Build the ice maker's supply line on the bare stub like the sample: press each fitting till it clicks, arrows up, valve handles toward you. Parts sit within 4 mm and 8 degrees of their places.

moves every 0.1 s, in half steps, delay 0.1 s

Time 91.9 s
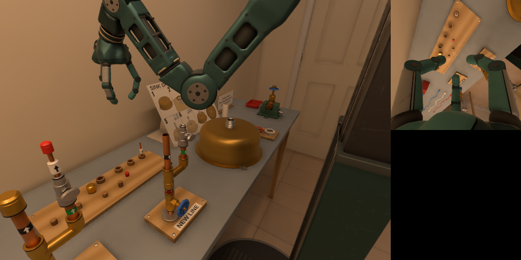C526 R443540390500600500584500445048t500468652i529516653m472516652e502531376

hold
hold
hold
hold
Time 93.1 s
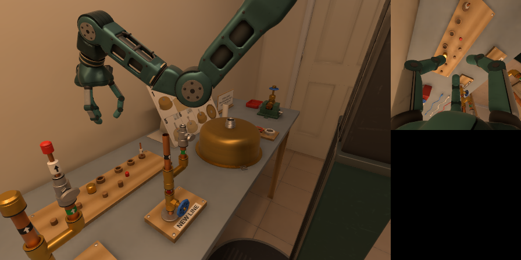C526 R429557387506600497583493445048t500468652i528516653m472516652e498528374

R456590463
R461590458502500502500
R471594453503500506500
R478594452503498508500
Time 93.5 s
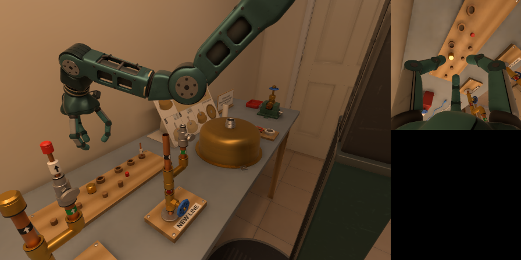C526 R419575380508600497582492444048t500468652i528516653m472516652e495526371

R489588457503496508500
R498578464503496510500
R503558475503496510500
R506540485
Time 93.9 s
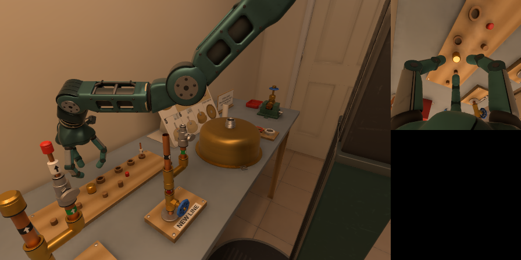C526 R416593371503600499584497445048t500468652i528516653m472516652e495525366

R503522492
R502510496500500502500
hold
hold
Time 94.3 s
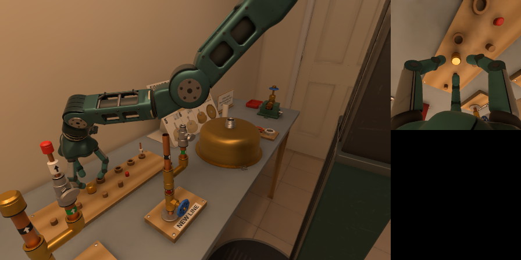C526 R417599369500600500584500446048t500468652i528516653m472516652e496526365

hold
R502518500t500505500i495497500m504498500
R502534500
R500538498t500505500i495497499
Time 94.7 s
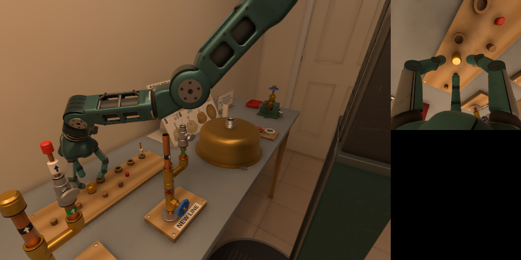C526 R417600369500600500584500446046t500469652i528516653m473516652e496526365

R498532498t500505500i495497499m504498500
R500526498t500505500i495497500m504498500
R502518500498500500500t500505500m504498500
R500508500t500505500i496498500m504498500
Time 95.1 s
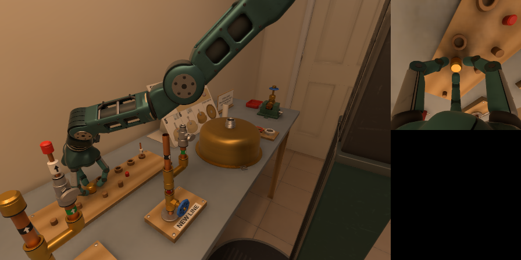C526 R417607368500600500584500446033t500476652i521512652m478513652e493523365

Rt500505500i496497500m504498500
Rt500505500i496497500m504498500
Rt500499500i498499500m504498500
Rt500499500i500500499m504498500
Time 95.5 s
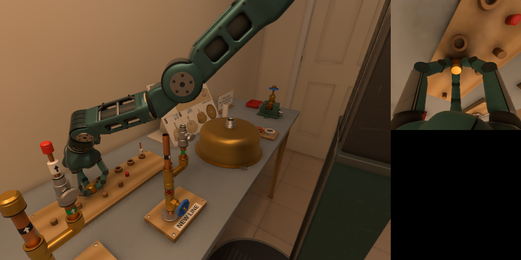C526 R417608368500600499584500446024t500481653i518510653m482510652e492523365

Rt500515493i482489490m516491491
Rt500529484i466481475m531482476
Rt500531481i464479471m534480471
R500492502t500526485i467481476m530483477
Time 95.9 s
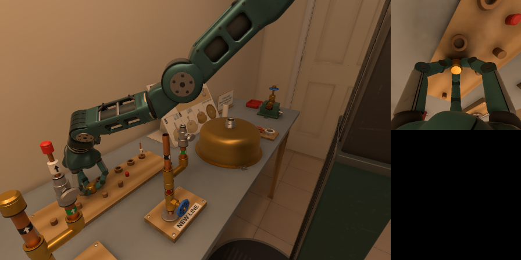C526 R417608368500600499584500446019t500483652i516509652m485509652e492523365

R498482500
R492472497
R485468494
R481470492
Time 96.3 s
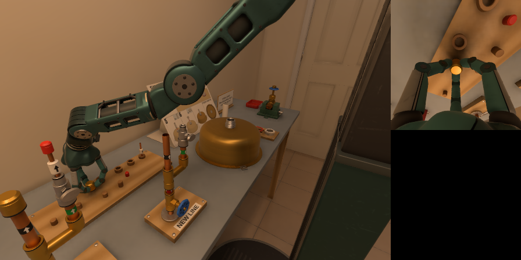C526 R417605368500600499584500446018t500483652i516509652m485509651e493524365

R485478490
R491488493
R498494496
hold
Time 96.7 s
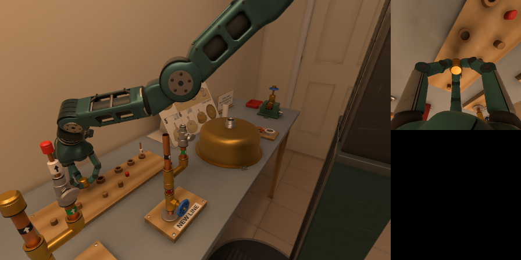C526 R414600366500600499584500446018t500483652i516509652m485509651e491522364

hold
hold
R500490500e502492500
R500474500e502476500
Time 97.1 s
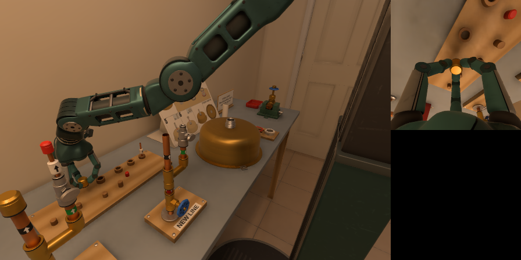C526 R414600366500600499584500446018t500483652i516509652m485509651e491522364

R500458500e502464500
R500446500e506462499
R500448500e506464499
R500458500e502462500
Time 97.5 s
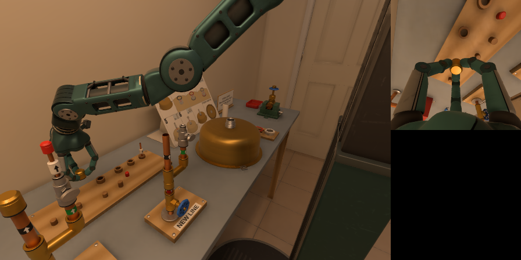C526 R414591366500600499584500446018t500483652i516509652m485509651e492516364

R502464502e500460500
R500462502t500526484i467482475m529484478e500458500
R500466500e498456500
R500480500e494462499
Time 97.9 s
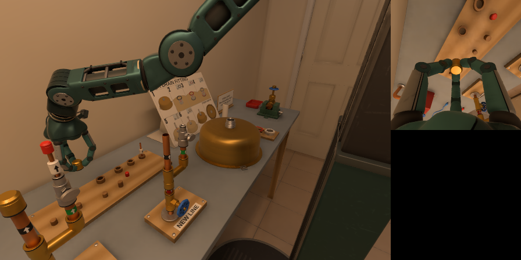C526 R414583366500600499584500446018t500483652i516509652m485509651e492508364

R500494500e496480498
Re500496500
hold
hold
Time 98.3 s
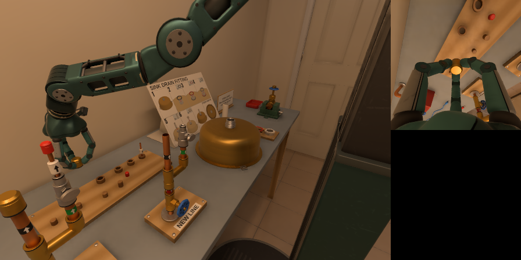C526 R414582366500600499584500446018t500483652i516509652m485509651e491503364

R515488494500498500500i467482475
R533476490500496500500i467482475
R551466484500494500500i467482475
R560458483500494500500t500529481i463480470m533482474
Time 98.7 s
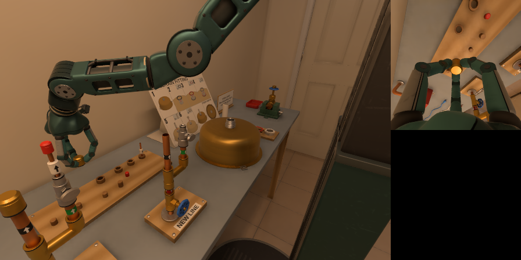C526 R418579365500600499585500448018t500483652i516509652m485509651e496508364

R570450480500492500500t500532478i460479465m536480469
R576444477500492500500t500535475i458477460m539478464
R582438475500490500500i458477460m539478464
R587434472502490498500i458477460m539479464
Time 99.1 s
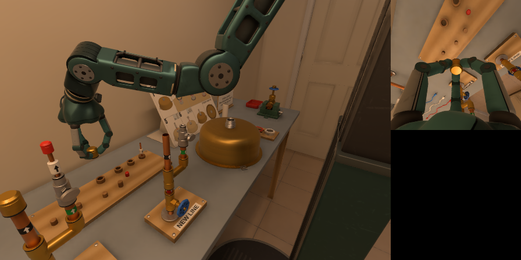C526 R432568361499600500588501453018t500484651i516509652m485509651e511518364

R591434472502490498500i458477460
R593434471500490498500i458477460
R593434471500490498500i458477460
R593434471500490498500i458477460m539479465
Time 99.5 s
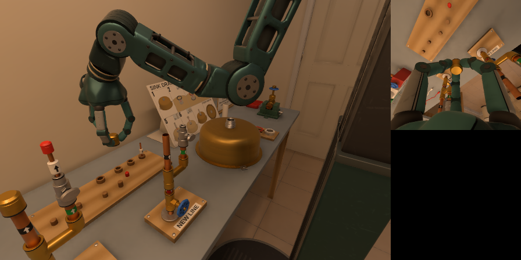C526 R451555355499600500591501459018t500484651i516509652m485509651e525524364

R593436471500490498500i458477460m539479465
R593438471500490498500i457477460m539479465
R591446472500490498500i457478460m539479465
R583458472500490498500i457478460m539479465
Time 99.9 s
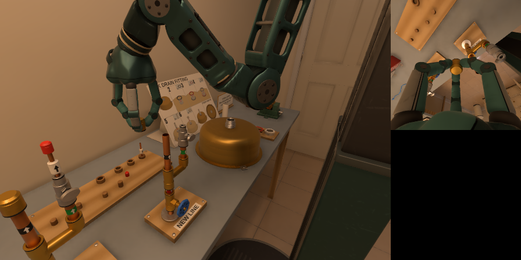C526 R471542349499600500594501466018t500484651i516509652m485509651e534526363

R562478479500492498500i457478460m539479465
R541496487i457478460m539479465
R521506494i457478460m539479465
R508504495i457478460m539479465
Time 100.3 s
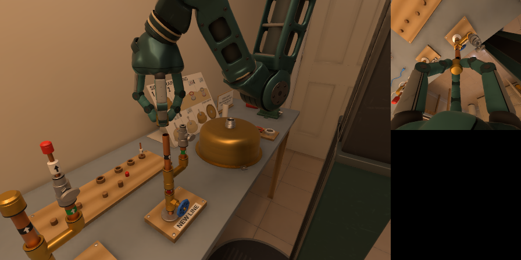C526 R483538346500600500596501470018t500484651i516509652m485509651e540527364

Rt500530480i461480467m535482472
Rt500525485i466484475m530485480
R500500500i466484475m530485480
Ri466484475m530485479
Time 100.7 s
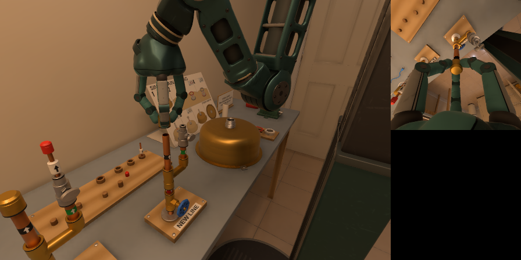C526 R483539345500600500595500470018t500483651i516509652m485509651e541527364

R500502502i466484475m530485479
R500510502i466484475m530485479
R502518502i466484475m530485479
R502524502i466484475m530485479
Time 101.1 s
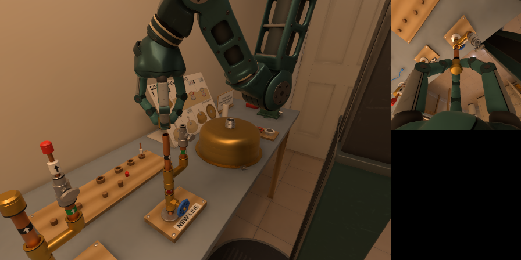C526 R483540345500600500595500470018t500483651i516509652m485509651e541527364

R500524500i466484475m530485479
R500524500i466484475m530485479
R500524500i466484475m530485479
R500522500498500502500i466484475m530485479
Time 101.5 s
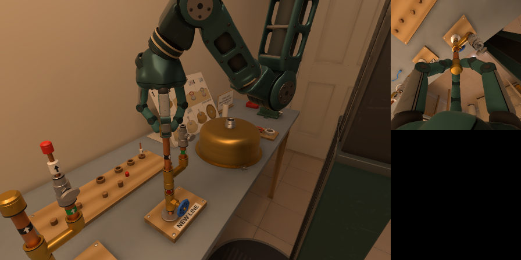C526 R484545346500600500595500470018t500483651i516509652m485509651e545528367

R500522500i465484475m530486479
R500522500i465484475m530486479
R500520500i465485475m530486479
R502520500t500527483i464483472m532485476
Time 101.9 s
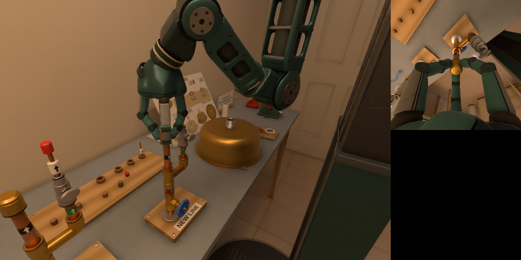C526 R483549345499600499595501470018t500483651i516509652m485509651e548528368

R502526500t500530480i461481467m536482472
R500528500t500533477i460477464m538478466
R500528500t500535476i459476463m539477464
hold
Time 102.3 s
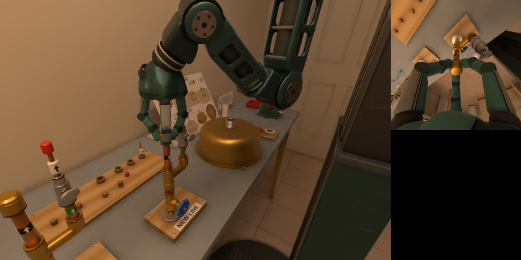C526 R483550345497600499595502470018t500484651i515509651m485509651e549528369

hold
R502518500
R502508500
R500506500
R500502500
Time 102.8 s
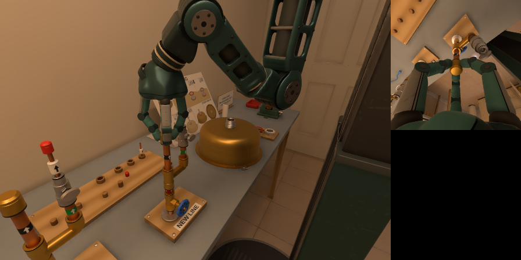C526 R483549345498600499595501470018t500484651i515509651m485509651e549528369

hold
hold
Rt500527483i466481474m532482475
R500502500t500510496i487492494m512493494
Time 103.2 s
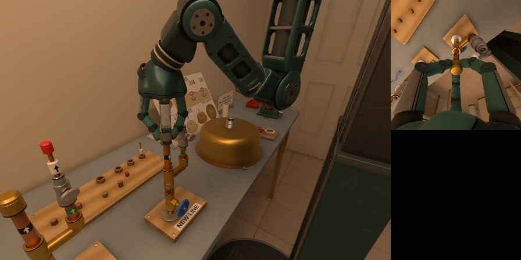C526 R484549346499600499595501470018t500484651i516509651m485509651e548528369

R500500500t500499500i500500501m500500501
R500498500t500499500i501500500m499500500
R500494500t500499499i501501499m499501499
R500488500t500499499i501501499m499501499
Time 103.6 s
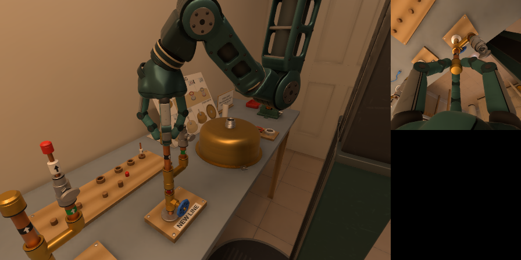C526 R484549346499600499595501470023t500481652i518510652m483510652e548528369

R500476500t500495500i504502500m496502500
R498466502t500493500i505503500m495503500
R492462515t500494501m496503501
R482466532502504498500t500497501i502501500
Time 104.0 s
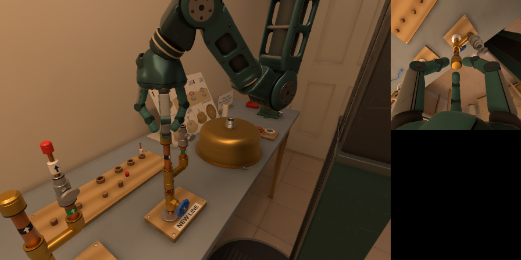C526 R483544346499600499596501470033t500475652i522512652m479512651e546528367

R468482558500508498500
R456504577500510500500
R452524590500510500500
R452538592502512500500
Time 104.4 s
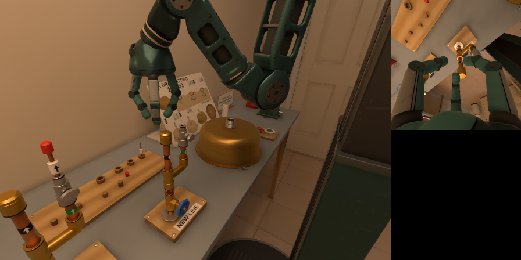C526 R476542358500600499594500465036t500473652i523513652m478513652e541527367

R452546590502512502500
R454552588502510502500
R453556586500510502500m499500500
R453558586500510502500
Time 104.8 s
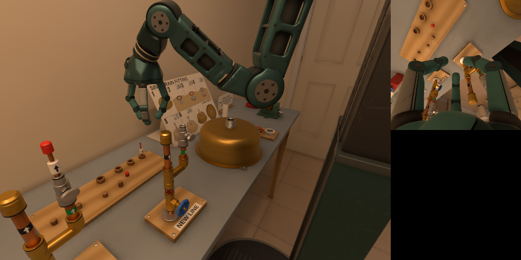C526 R467551377500600500591500458036t500473652i523513652m478513652e539527370

R455560584502512502500
R455564584502512502500
R457566579502510502500
R457566579502510502500
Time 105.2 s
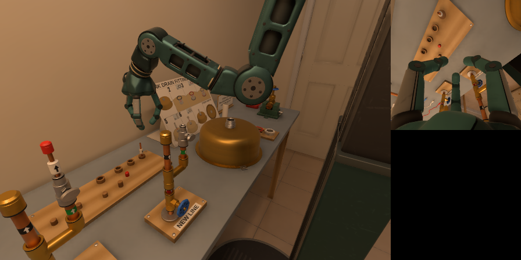C526 R457563394500600499587500451036t500473653i523513652m477513652e535527373

R458570577502510500500
R458572575502508500500
R463570567502508502500
R470566554
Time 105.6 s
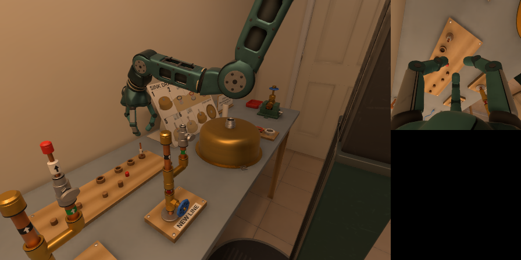C526 R449578410501600500584499445036t500473653i523513652m477513652e527524378

R480554536500504502500
R488540519
R495522507502502502500
R498512502
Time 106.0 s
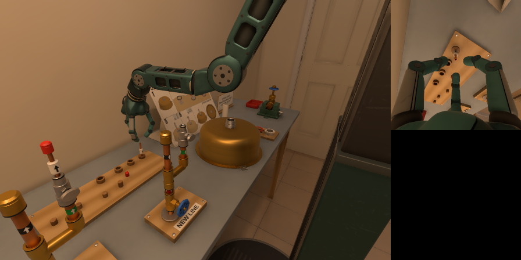C526 R445588417500600500582500443036t500473653i523513652m477513652e521522383

hold
hold
hold
R500526498t500505500i497498500m504498500
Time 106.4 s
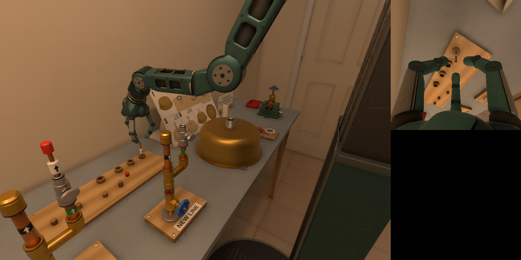C526 R445588417500600501582501443036t500473653i523513652m477513652e520522383

R500552498498500500500
R500562498t500505500i497498500m504498500
R498554500t500505500i497498500m504498500
R500544500t500505500i497498500m504498500
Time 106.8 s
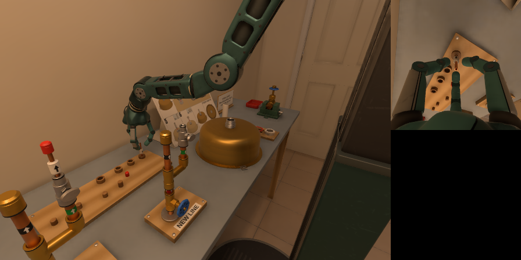C526 R445598417500600500582500443028t500479653i520511652m481511652e518521383

R500530500t500505500i497498500m504498500
R502514500t500505500i497498500m504498500
Rt500505500i497498500m504498500
Rt500505500i497498500m504498500
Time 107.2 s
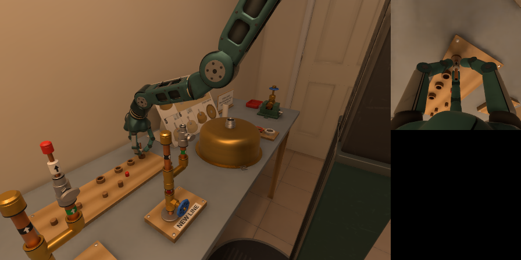C526 R445603417500600500582500443017t500485653i516509652m485509652e516519384

Rt500505500i496498500m504498500
Rt500505500m504498500
Rt500501499i499500500m501499499
Rt500507496i491495495m510494494
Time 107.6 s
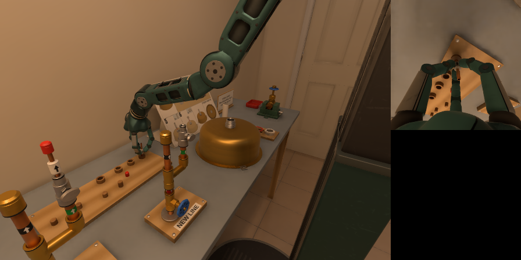C526 R445603417499600500582500443011t500489653i514508653m488507653e516519384

Rt500514491i482490488m519489487
Rt500519489i477487484m523487484
hold
R500496500t500517490
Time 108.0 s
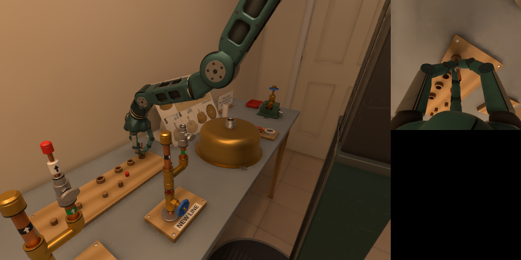C526 R445603417499600500582500443007t500491651i513507651m489506651e516519384

R500490500
R500486500
R500480498
R501464494
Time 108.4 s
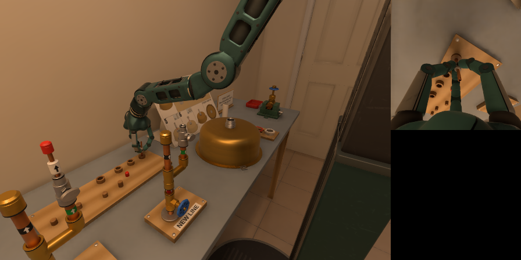C526 R445601417499600500582500443007t500491651i513507651m489506651e517520384

R504444485
R507424473
R512414462
R513406456
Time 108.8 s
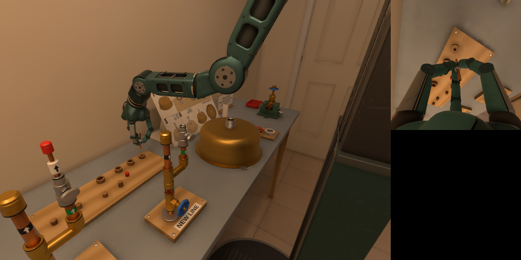C526 R446589413499600500582501443007t500491651i513507651m489506651e522522381

R513406452
R511406451
R513406450500498498500
R513406450
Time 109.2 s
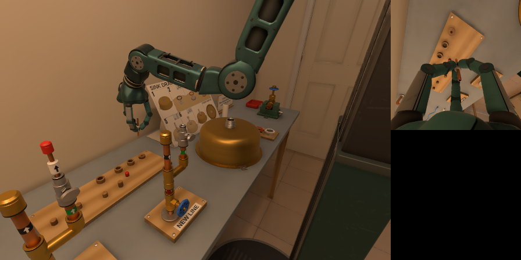C526 R449569403499600500582501443007t500491651i513507651m489506651e527524377

R513406450
R513406450
R513408450
R511414454
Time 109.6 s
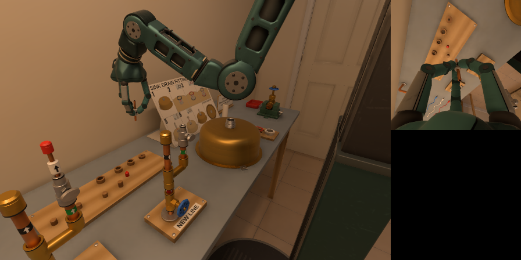C526 R452550393499600500583501444007t500491651i513507651m489506651e525524375

R510424461
R505440471t500516491i477488485m523488485
R504458479m523488485
R503478490m523489485
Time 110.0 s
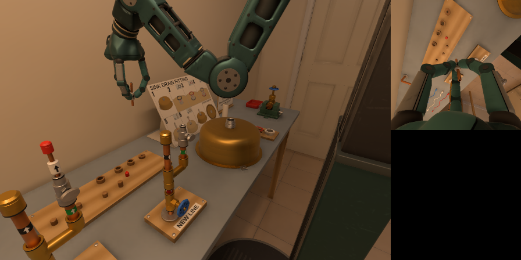C526 R454536386499600500583501444007t500491651i513507651m489506651e519522372

R502492496m523489485
Rm523489485
Rm523489485
R498500500500498500500m523489485 B499500500
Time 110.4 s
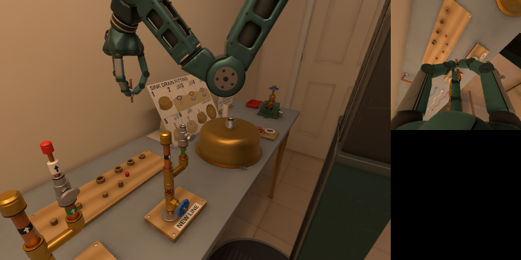C526 R454534385500600500583500444007t500491651i513507651m489506652e517521372

Rm523489485 B492500500
R500500500m523489485 B479500500
Ri477488485m523489485 B463500500
Ri477488485m523489485 B450500500
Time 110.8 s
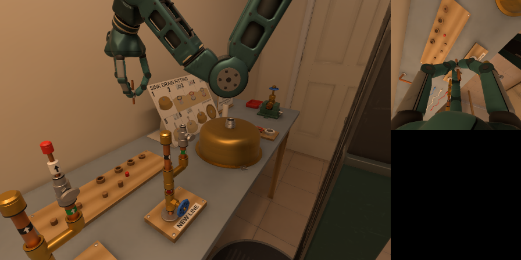C526 R457535383500600500583500444007t500491651i513507651m489506652e520521370

Ri477488485m523489485 B441500499
Ri477488485m523489485 B437500499
Ri477488485m523489485 B439500499
Ri477488485m523489485 B446500500
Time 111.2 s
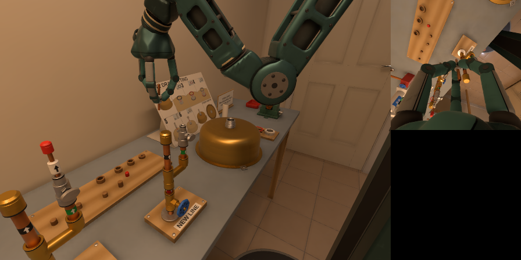C526 R479534368499600500583501444007t500491651i513507651m489506652e539521358

Ri477488485m523489485 B457500500
Ri477488485m523489485 B471500500
Ri477488485m523489485 B487500500
Ri477488485m523489485
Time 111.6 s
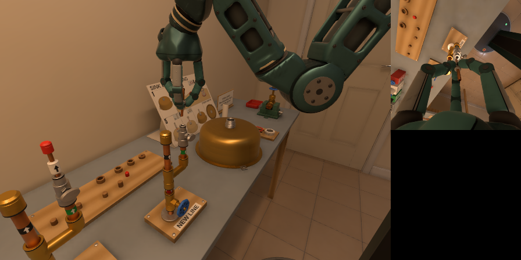C526 R492534359499600500583501444007t500491651i513507651m489506652e554521347

Ri477488484m523489485
Ri476488484m523490485
Ri476488484m523490485
Ri477488485m523490485
